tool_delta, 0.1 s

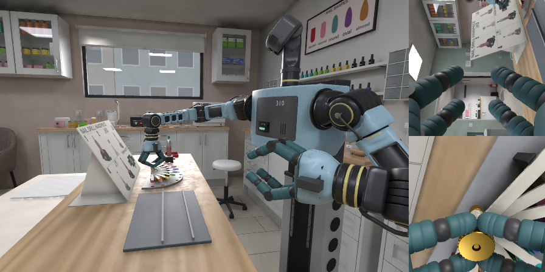R -238 285 974, 0 100 0, 82 0 57, 0, tips 19 -7 109, 19 8 109, -19 8 109, -19 -8 109. L 105 108 402, -70 0 71, 0 100 0, 24, tips 19 20 131, 19 -20 131, -19 -20 131, -19 20 131. Base. Camera 336, 0 13 99, 100 -1 0

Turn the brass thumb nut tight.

R500500500500500499500t500504497i500494496m500494496r500506496 L500500500500500500501i500500500m500500500r500500500 B500500500
